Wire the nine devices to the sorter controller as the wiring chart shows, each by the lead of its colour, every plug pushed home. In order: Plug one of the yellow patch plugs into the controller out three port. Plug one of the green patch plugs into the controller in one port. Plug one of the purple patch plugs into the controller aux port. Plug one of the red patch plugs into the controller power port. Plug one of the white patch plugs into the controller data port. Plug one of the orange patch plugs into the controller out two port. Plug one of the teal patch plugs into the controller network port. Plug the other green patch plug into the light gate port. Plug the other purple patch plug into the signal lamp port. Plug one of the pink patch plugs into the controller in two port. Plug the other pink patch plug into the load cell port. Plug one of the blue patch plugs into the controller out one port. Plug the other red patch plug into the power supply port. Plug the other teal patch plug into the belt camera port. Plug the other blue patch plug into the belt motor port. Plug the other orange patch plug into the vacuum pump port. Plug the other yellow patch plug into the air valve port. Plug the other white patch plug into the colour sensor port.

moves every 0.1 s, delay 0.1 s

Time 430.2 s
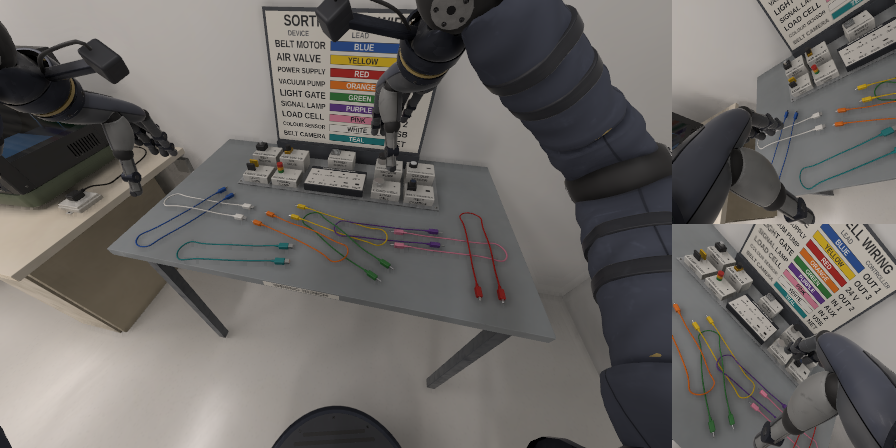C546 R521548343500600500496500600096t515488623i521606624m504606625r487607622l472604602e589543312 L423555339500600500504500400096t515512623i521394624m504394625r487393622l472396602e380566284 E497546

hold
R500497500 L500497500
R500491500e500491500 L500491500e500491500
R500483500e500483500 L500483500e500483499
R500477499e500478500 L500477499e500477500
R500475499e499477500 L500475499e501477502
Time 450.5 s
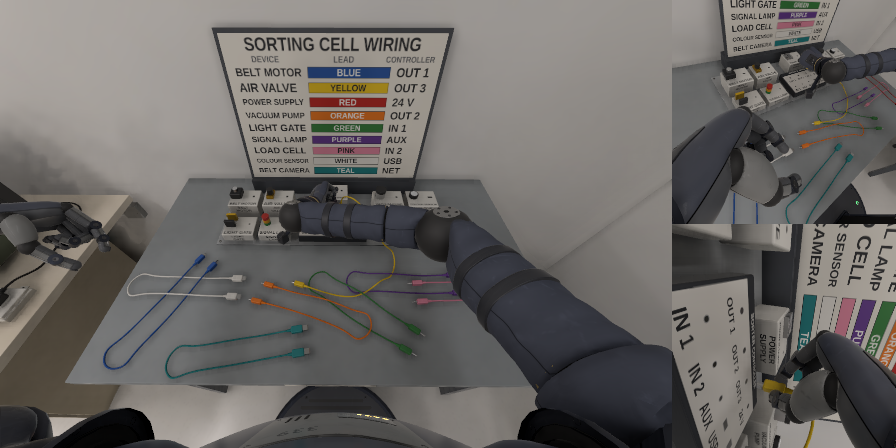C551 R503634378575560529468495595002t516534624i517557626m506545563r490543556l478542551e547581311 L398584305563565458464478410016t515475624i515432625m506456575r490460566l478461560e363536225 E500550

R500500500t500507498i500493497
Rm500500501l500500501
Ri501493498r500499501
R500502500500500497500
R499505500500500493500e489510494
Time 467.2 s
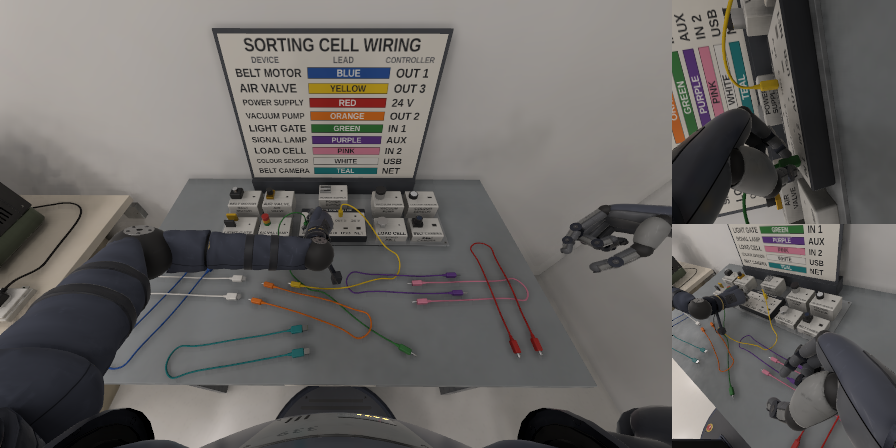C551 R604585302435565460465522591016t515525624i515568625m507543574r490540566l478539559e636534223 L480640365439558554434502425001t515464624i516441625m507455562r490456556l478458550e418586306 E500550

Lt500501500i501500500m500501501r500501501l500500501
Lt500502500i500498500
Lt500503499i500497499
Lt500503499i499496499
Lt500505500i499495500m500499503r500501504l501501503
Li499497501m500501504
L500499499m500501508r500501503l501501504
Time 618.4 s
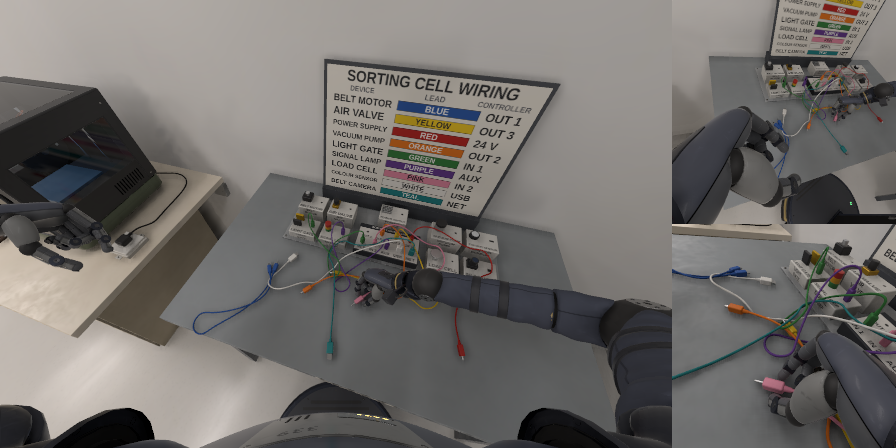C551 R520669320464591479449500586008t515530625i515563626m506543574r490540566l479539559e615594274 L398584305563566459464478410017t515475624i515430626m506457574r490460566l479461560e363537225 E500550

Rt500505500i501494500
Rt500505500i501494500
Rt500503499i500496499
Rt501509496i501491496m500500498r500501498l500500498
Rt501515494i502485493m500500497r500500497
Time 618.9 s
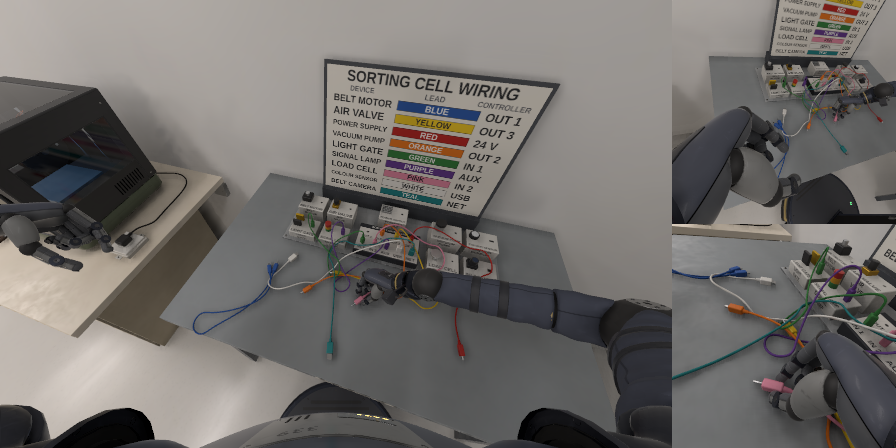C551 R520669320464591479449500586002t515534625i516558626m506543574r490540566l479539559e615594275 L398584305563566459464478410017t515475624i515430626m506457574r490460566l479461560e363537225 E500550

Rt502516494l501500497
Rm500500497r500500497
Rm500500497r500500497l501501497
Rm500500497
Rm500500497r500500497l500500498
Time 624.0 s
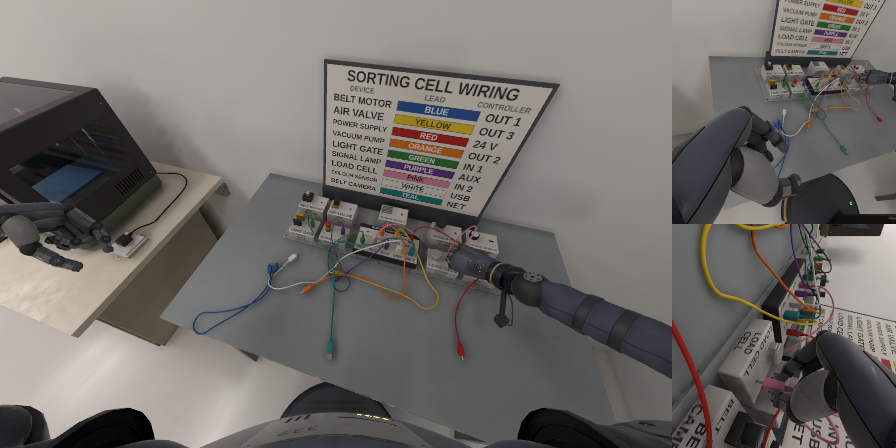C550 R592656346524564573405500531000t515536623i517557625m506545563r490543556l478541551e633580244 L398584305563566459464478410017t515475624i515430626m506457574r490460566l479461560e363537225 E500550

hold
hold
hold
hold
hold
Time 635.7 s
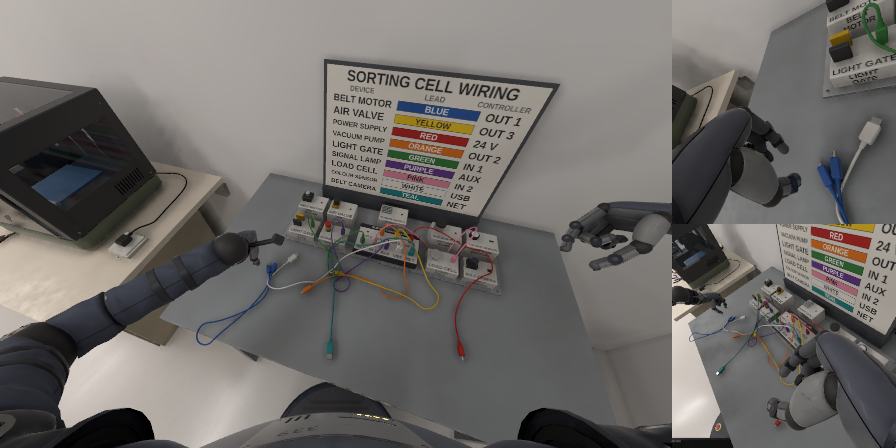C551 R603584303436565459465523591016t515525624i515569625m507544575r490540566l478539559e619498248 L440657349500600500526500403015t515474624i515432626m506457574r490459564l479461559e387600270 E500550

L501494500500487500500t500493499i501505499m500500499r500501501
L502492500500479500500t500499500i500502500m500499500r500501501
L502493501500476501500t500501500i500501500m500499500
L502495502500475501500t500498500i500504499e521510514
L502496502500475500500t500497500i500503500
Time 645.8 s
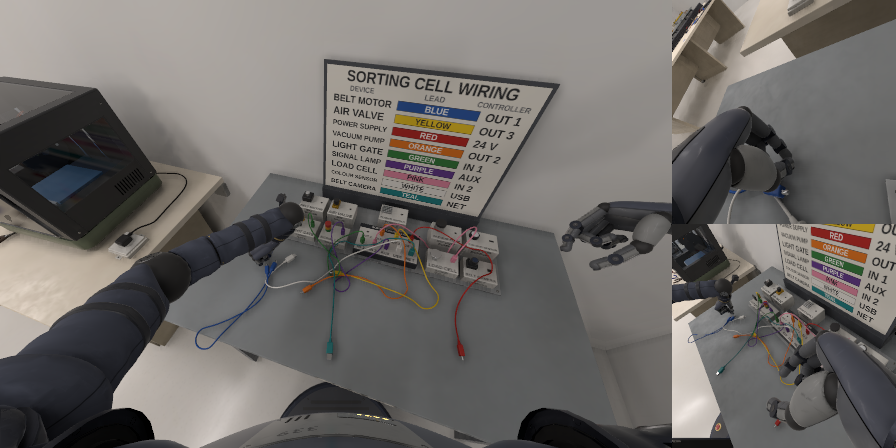C551 R603584303436565459465523591016t515525624i515569625m507544575r490540566l478539559e618498248 L444668354500600500597500523000t515454622i516443624m507455566r490458558l478459553e421598300 E500550

Li500501501
L499500499t500512501i499496500
L496501495t500517500i499490500
L493502493i499490500
L494501495
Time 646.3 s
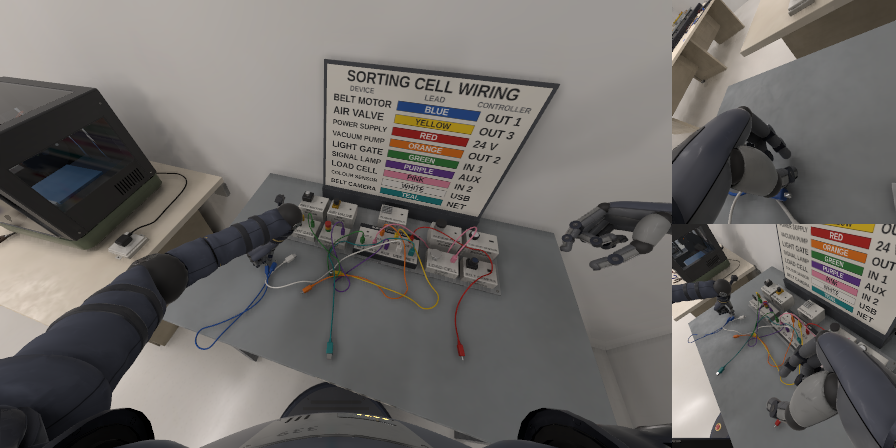C551 R603584303436565459465523591016t515525624i515569625m507544575r490540566l478539559e618498248 L443668353500600500597500523006t515468624i515437625m506456575r490460566l478461560e420598300 E500550

L498501498
L501504498t501501500
L502505496
L502503493
L503501491
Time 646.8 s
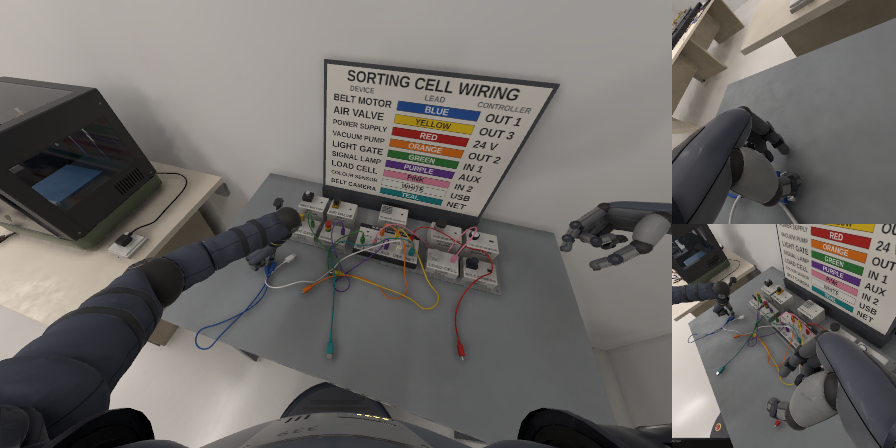C551 R603584303436565459465523591016t515525624i515569625m507544575r490540566l478539559e618498247 L442670351500600500597500523014t515474624i515433625m506456575r490460566l478461560e419599298 E500550

L505501494
L506501497
L507501496
L506501494
L504501491
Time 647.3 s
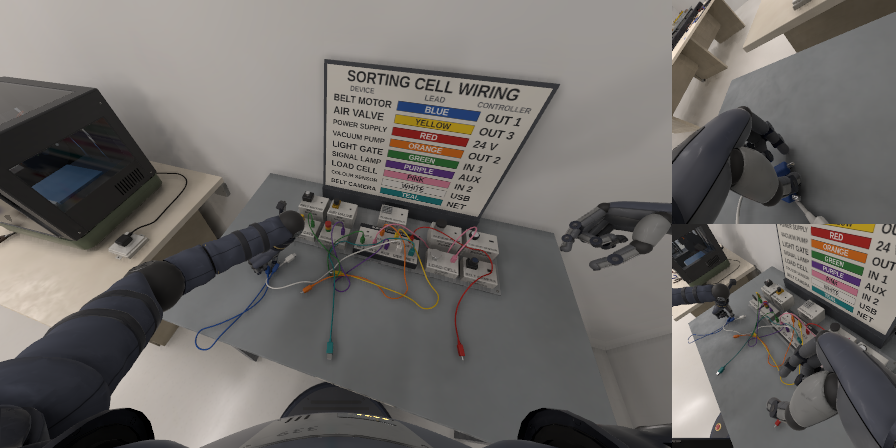C551 R603584303436565459465523591016t515525624i515569625m507544575r490540566l478539559e619498248 L445670348499600500597500523014t515473624i515433625m506457575r490460566l478461560e419601297 E500550

L502501490
hold
L500501498
Lt499499500i499501500
Lt500496500i500504500
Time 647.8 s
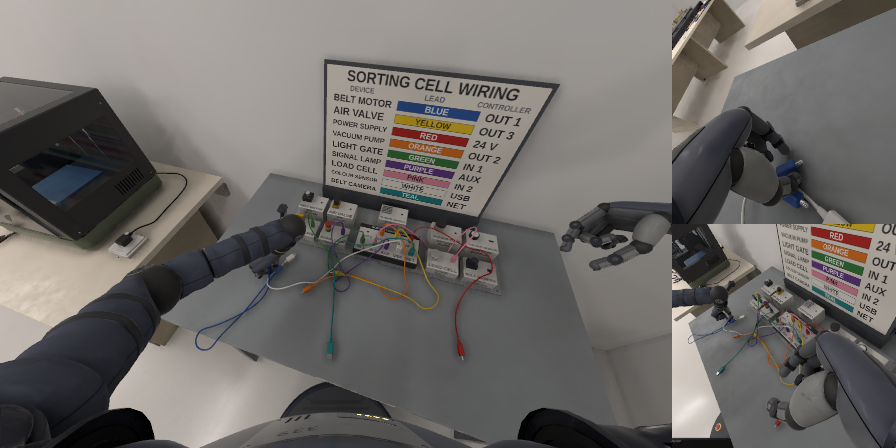C551 R603584303436565459465523591016t515525624i515569625m507544575r490540566l478539559e619498248 L446670345500600500597500523014t515473624i515433625m506457575r490460566l478461560e418602296 E500550

hold
Lt500496500i501505500
Lt500496500i501506500
Li500506500
L500502501500500499500t499496500i500507500
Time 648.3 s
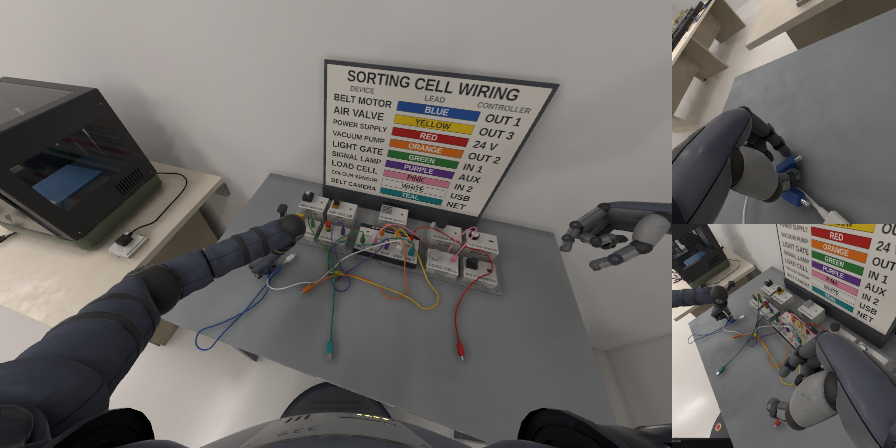C550 R603584303436565459465523591016t515525624i515569625m507544575r490540566l478539559e619498248 L446670345499600500597501523007t515468624i516437626m506457574r490460566l478461560e418602296 E500550

Lt500496500i501507499
Lt500496500i501508499
L501502500t500500499
Lt500494498i501509497m500500499r500500499l501499499
Lt501487496i502514495m500500497r500500497l501499497
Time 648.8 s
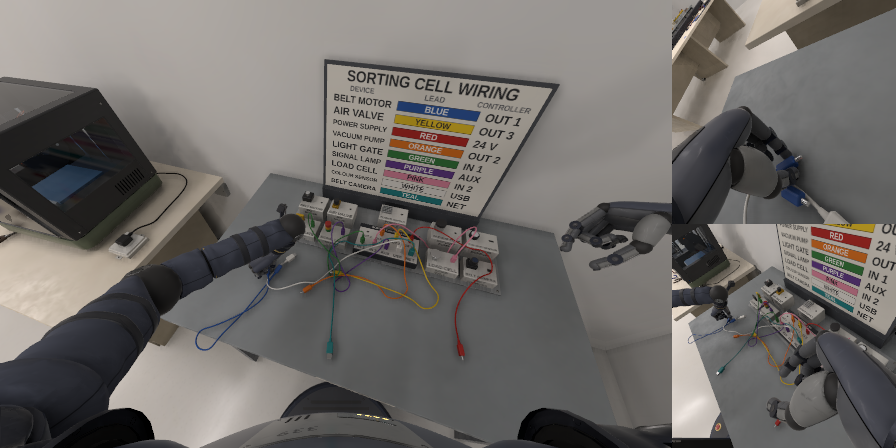C550 R603584303436565459465523591016t515525624i515569625m507544575r490540566l478539559e619498248 L446669345500600500597500523003t515467624i516442626m506457574r490460566l478461560e417602296 E500550

Lt502482494i503516493
Li503515494m500500497r500500497
Lm500500497r500500497l501500498
Lm500500497l501499498
Lt502484495m500500497r500500497l500500498
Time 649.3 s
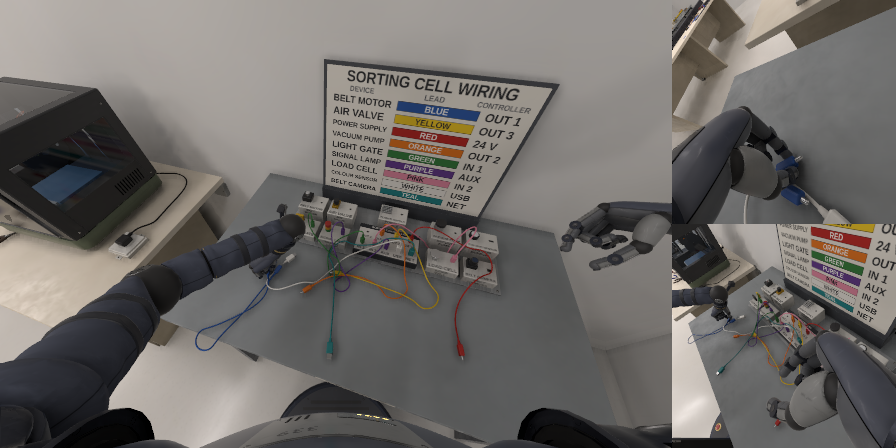C550 R603584303436565459465523591016t515525624i515569625m507544575r490540566l478539559e618498248 L446670345500600500597500523001t515466624i517443626m506456570r490460562l479460556e417602296 E500550

Lm501500497r500500497l500500498
L500496506500502500500
L501489512500505500500m500500497r500499497l500499498
L505485515500512500500
L510484514500521500500t503483494m500500497l500499498
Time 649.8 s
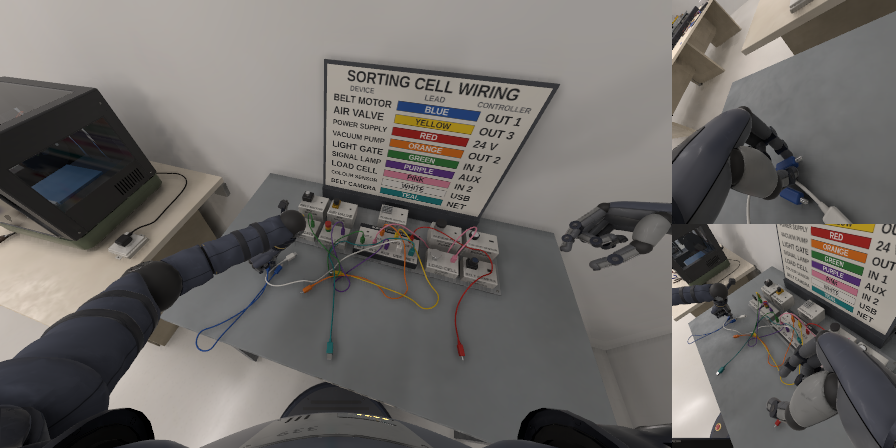C551 R603584303436565459465523591016t515525624i515569625m507544575r490540566l478539559e619498247 L447667348500600500599500517001t515466624i517443626m507456566r490460558l479460553e418600297 E500550

L512485511500525500500e493486507
L513488508500526500500m500499498r500499499l500499499
L515492505500526500500
L518495503500527499500
L520497501500527499500t503484495r499498499
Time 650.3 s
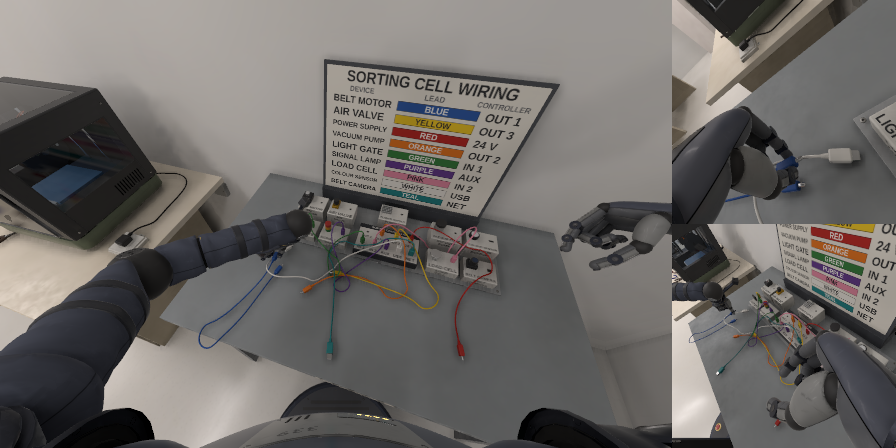C551 R603584303436565459465523591016t515525624i515569625m507544575r490540566l478539559e619498248 L454660353500600500595500469001t515466624i517443626m506455563r490459556l478458551e415595300 E500550

L522498499501526500500e496493503
L523500497501526500500
L522502497500526500500
L522504496500526500500
L522507493500527499500
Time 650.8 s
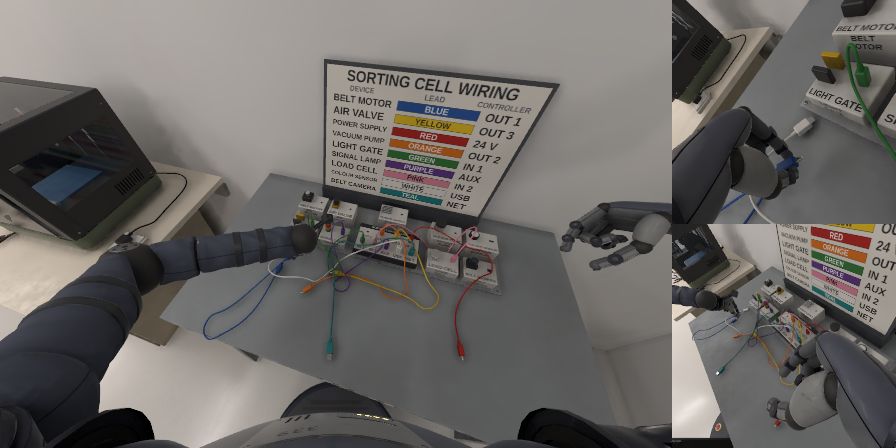C551 R603584303436565459465523591016t515525624i515569625m507544575r490540566l478539559e618498248 L466660352500600500568500427002t515466624i517443626m506455563r490457556l478458551e413592301 E500550

L522511491500527499500e496497500
L523514491500526500500t503483494i501515495
L519516493500519500500
L513518495500511499500
L506514497
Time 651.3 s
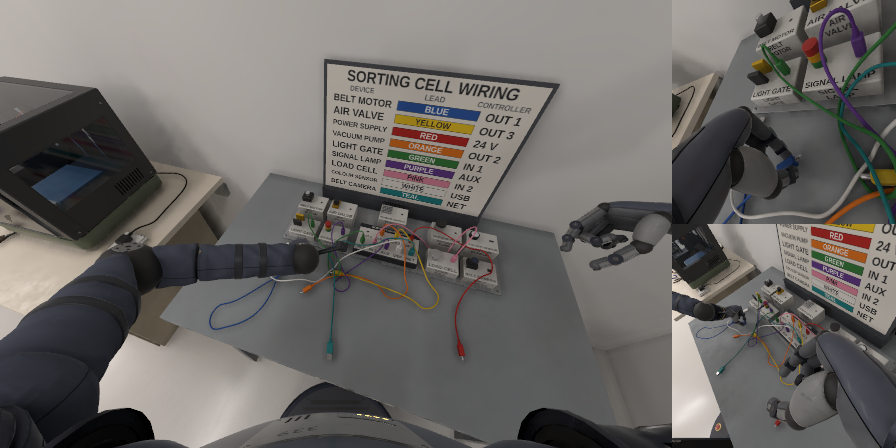C551 R603584303436565459465523591016t515525624i515569625m507544575r490540566l478539559e618498248 L478667348500600500530500405001t516465624i516443626m506455563r490457556l478458551e412592301 E500550

hold
L500502499500500500500
hold
hold
L500500500500500500500
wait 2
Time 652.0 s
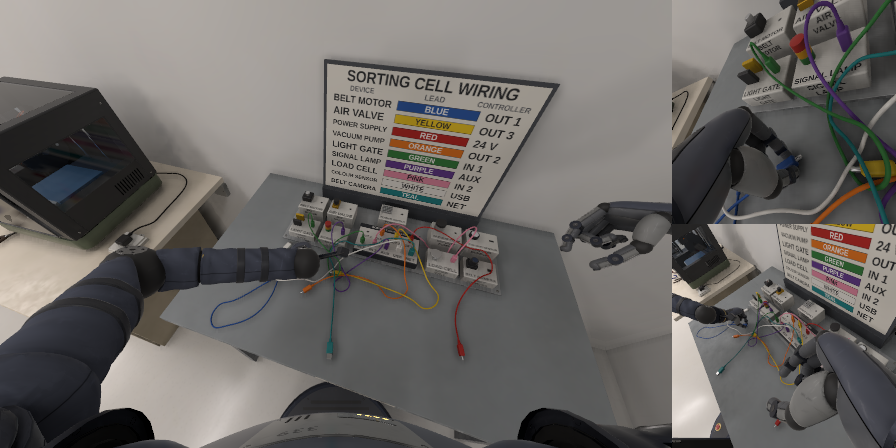C551 R603584303436565459465523591016t515525624i515569625m507544575r490540566l478539559e619498248 L479669348500600501528501404001t516465624i516443626m506455563r490457556l478458551e413593301 E500550

hold
Lt502488496i502512496
Lt501496499i501504499
Lt500501500i500499500
Lt500502500i500498500
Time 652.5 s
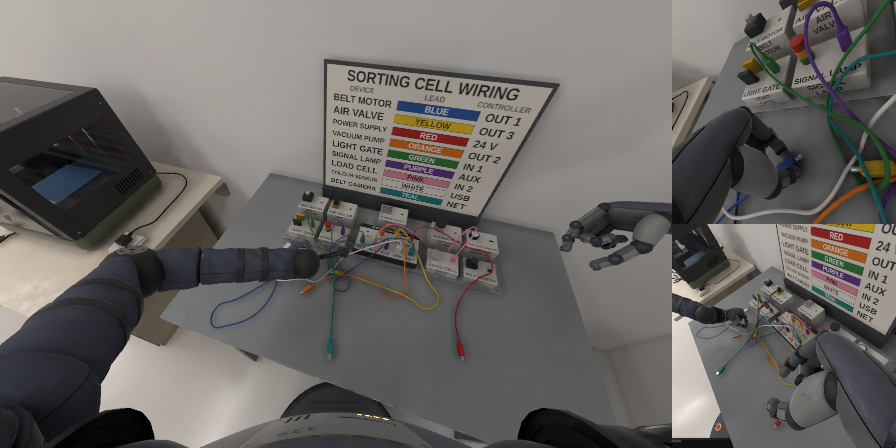C551 R603584303436565459465523591016t515525624i515569625m507544575r490540566l478539559e618498248 L479669348500600501528501404002t516466624i516443626m506455563r490457556l478458551e413593300 E500550

Lt500503500i499496500
Lt500503500i499495500
Lt500508500i499489499m500502503r500502504l501502502
Lt499506500i499489499m500501507r500501504l500501503
Lt499503500m500500506r500502507l501502506
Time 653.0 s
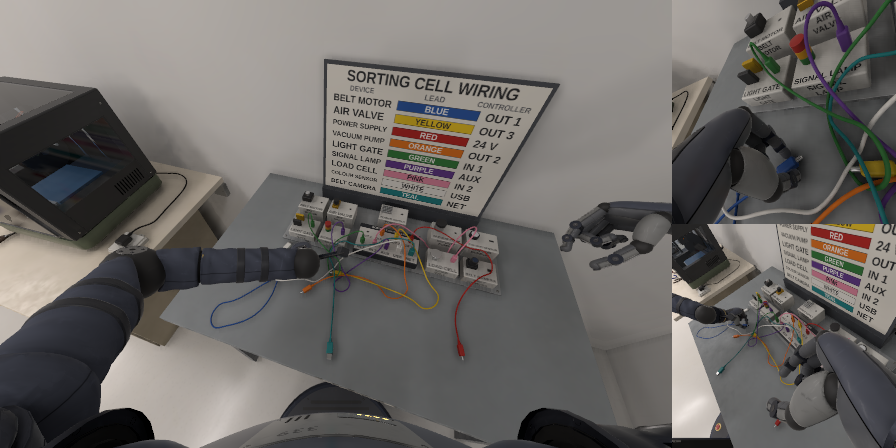C551 R603584303436565459465523591016t515525624i515569625m507544575r490540566l478539559e618498248 L479669348500600501528501404010t516471625i515437626m506456563r490457556l478459551e413593300 E500550

Li500499500m500500504l500500504
L500499500i500503500m500500502r500500504
L500493501m500500502r500500502l500500502
L499485501m500500502r500500502
L499475500m500500502
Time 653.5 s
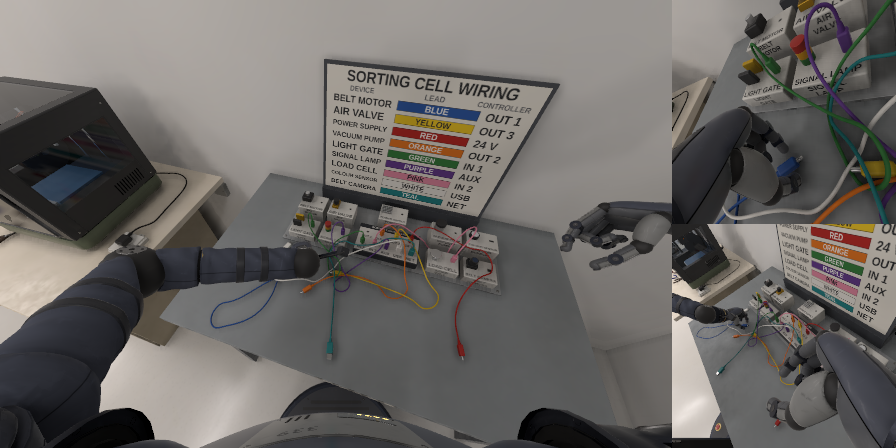C551 R603584303436565459465523591016t515525624i515569625m507544575r490540566l478539559e618498248 L479668348500600501528501404015t515474625i515432625m506457570r490459564l478460557e413593301 E500550

L499467500t500501500i500499500m500500502r500500502l501500501
L499458500m500500502e491480507
L498452499500499498500m500500502e487476506
L492459497502499490500l500501501
L486471496505500482500i500501500
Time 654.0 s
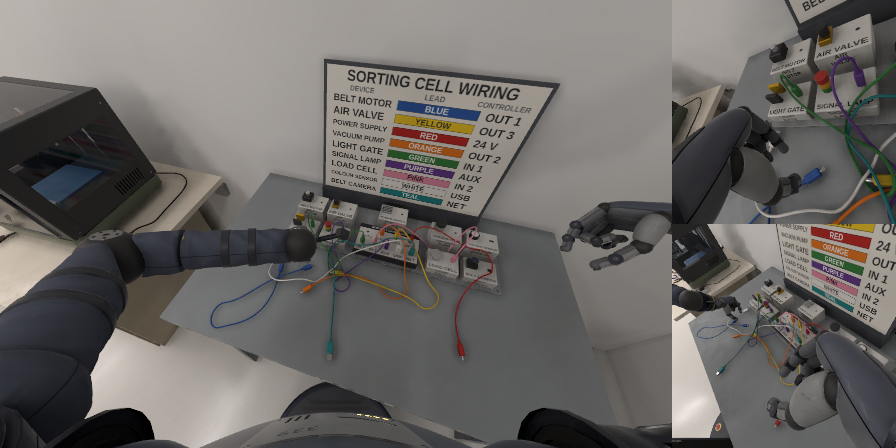C551 R603584303436565459465523591016t515525624i515569625m507544575r490540566l478539559e618498248 L478648348501600501529501404016t515475625i515431625m507457573r490459566l479460559e407584303 E500550

L482488495507500477500m500499501
L482503495507500476500
L484516495507500476500
L488525496507499477500e475512462
L492535497506499481500e488517470
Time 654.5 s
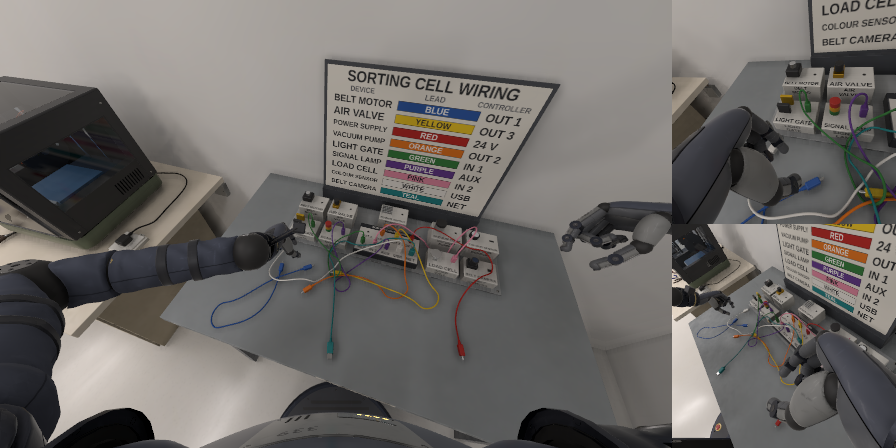C550 R604584303436565459465523591016t515525624i515569625m507544575r490540566l478539559e619498248 L472643346540591512529500404016t515475624i515432625m507456574r490459566l478461560e386584286 E500550

L497541498504500486500e499523478
R500500500 L502537499502500492500e506523488
L504528501501500497500e510518496
L504516501e507510500
hold
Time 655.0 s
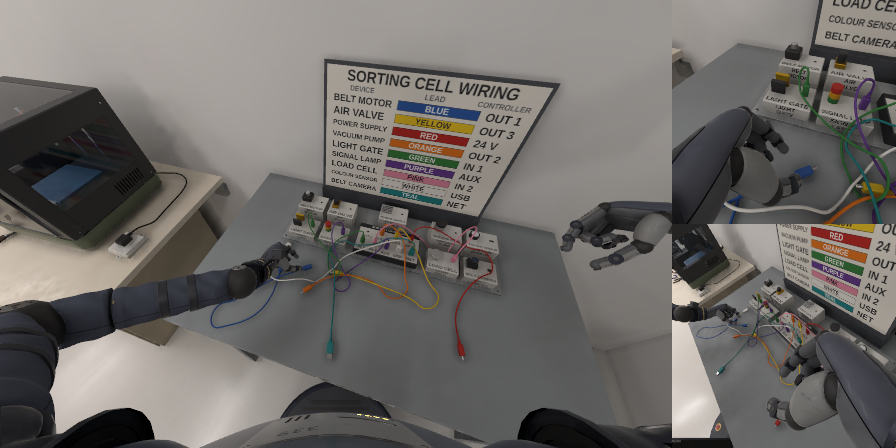C551 R603584303436565459465523591016t515525624i515569625m507544575r490540566l478539559e619498247 L471661346559579518529500404016t515475624i515432625m507456574r490459566l478461560e385594276 E500550

hold
hold
hold
hold
L504508499500496500500
L509515498500493501500
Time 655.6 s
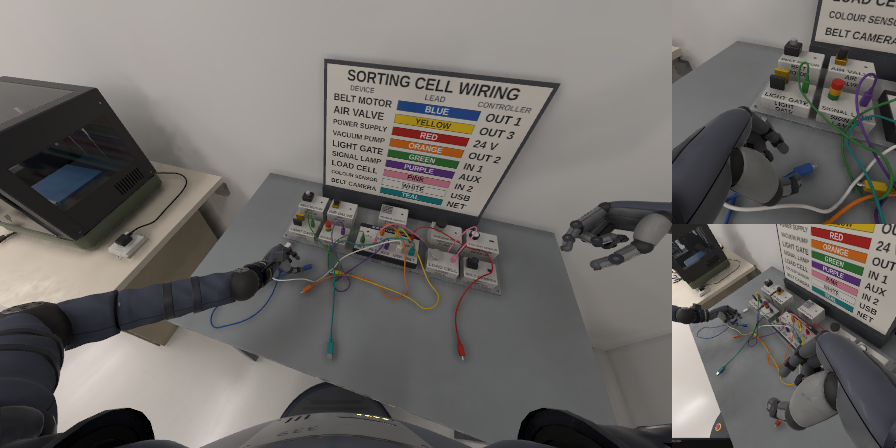C551 R603584303436565459465523591016t515525624i515569625m507544575r490540566l478539559e619498247 L471662346559579518529500404016t515475624i515432625m507456574r490459566l478461560e386595276 E500550

L510516500
L508513502
L505509502
L503505501
hold
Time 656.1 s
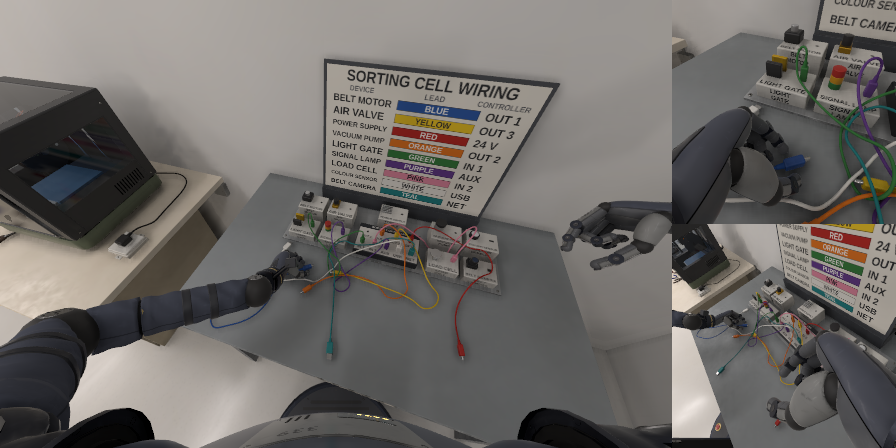C551 R603584303436565459465523591016t515525624i515569625m507544575r490540566l478539559e618498247 L475669346557579521535500406016t515475624i515432625m507456574r490459566l478461560e392602276 E500550

Lt499500500
Lt499496500i500504500
Lt499495500
Li500505500
L500502500t499495500i500505500
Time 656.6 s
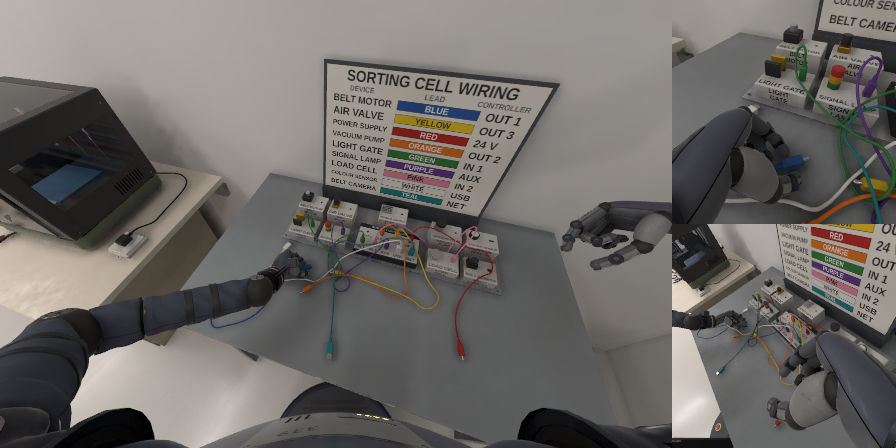C551 R603584303436565459465523591016t515525624i515569625m507544575r490540566l478539559e618498248 L476669346557579522535500406012t516472625i515434625m507456574r490459566l478461560e392602276 E500550

Lt499495500i500505500
Lt499495500i501505500
Lt499494500i501506500
Lt499494500i501506500
Lt498494500i500504500
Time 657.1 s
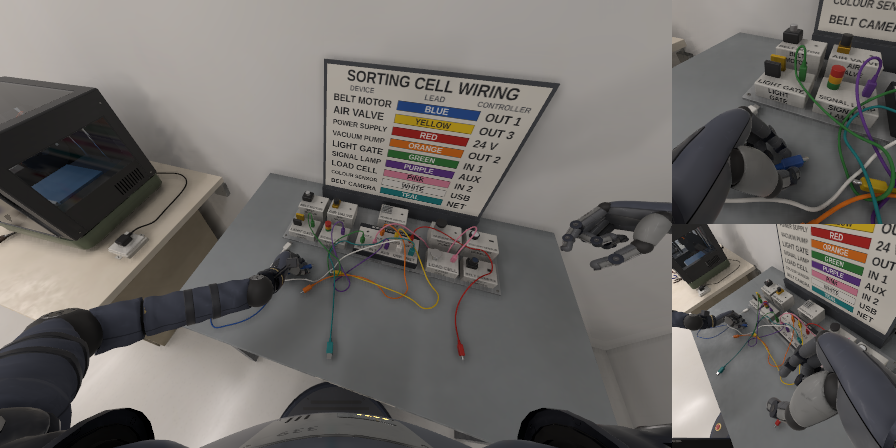C550 R603584303436565459465523591016t515525624i515569625m507544575r490540566l478539559e618498248 L476670346557579522535500406003t517467625i516441626m507456574r490459566l478461560e392602276 E500550

Lt499494498i501506498m500500499r500500499l501500499
Lt499488495i501512495m500500497r500500497l501499498
Lt500483493i503517493l501500497
Li503515494m500500497r500500497l501500497
Lt500482494i503515494m500500497r500500497l501500497
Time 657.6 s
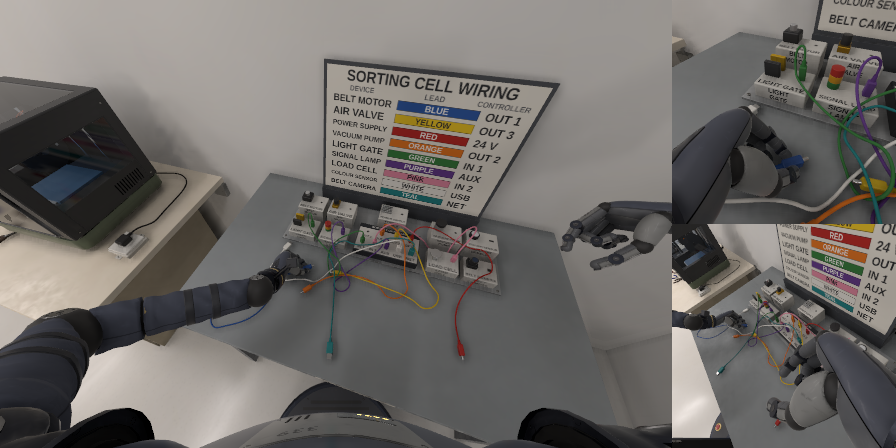C551 R603584303436565459465523591016t515525624i515569625m507544575r490540566l478539559e618498248 L476670346557579521535500406001t517465625i516443625m507456572r490459564l479461557e392602276 E500550

Lm500500497
Lm500500497r500500497l500500498
Li502516494m500500497l500500498
L499499500
L500491501m500500497r500499497l500499498
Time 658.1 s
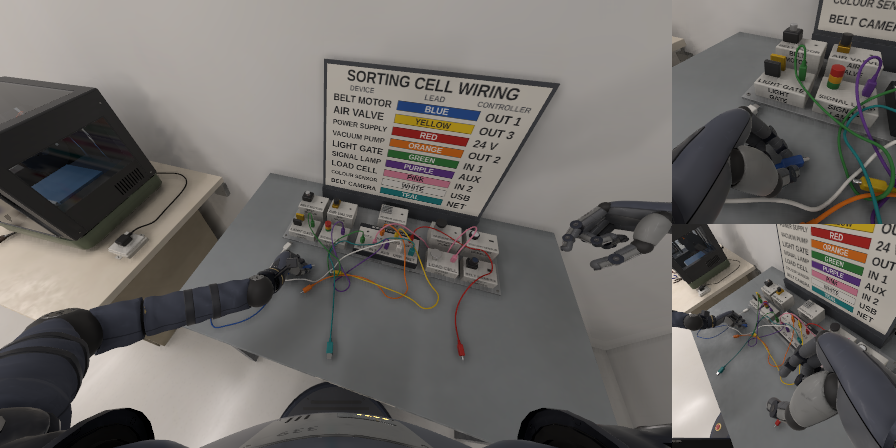C550 R603584303436565459465523591016t515525624i515569625m507544575r490540566l478539559e618498248 L476670346557579521535500406001t517465625i517442626m507456567r490460560l479461554e392602276 E500550

L502480502t500486495i501514495m500500497l500499498
L506468503502501501500t500491497i500510497e495486509
L510462505504504503500t501492498i500508498m500499498r500499499l500499499e496483513
L514465508508510506500
L516471508512516509500t501492498r500499499
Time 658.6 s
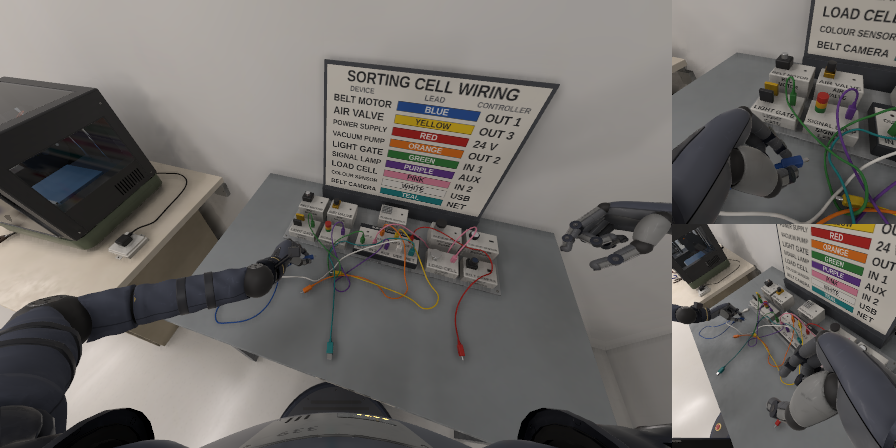C551 R603584303436565459465523591016t515525624i515569625m507544575r490540566l478539559e619498248 L479655348556580523531506405002t516465625i516442626m507455564r490458557l478459552e390597280 E500550

L516475509515519511500m500500501
L516479509516519511500r500499500
L517483508515518511500l500500501e504490513
L517485509515518511500e505489514
L516487509515518511500e505490513
